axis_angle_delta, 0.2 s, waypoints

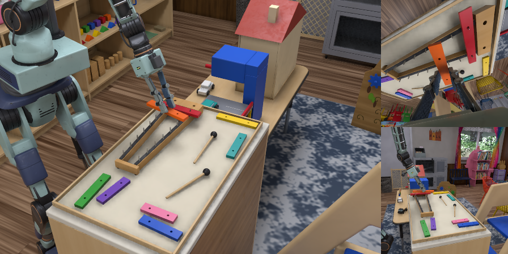R 418 237 122, 48 4 -88, -11 99 -1, 27. Camera 1306 -585 888, -56 59 -58, 73 69 0

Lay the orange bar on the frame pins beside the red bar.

position: -2.0 3.7 -1.1; rotation: 0.07 -0.01 1.00 7.7; gripper: 1.8
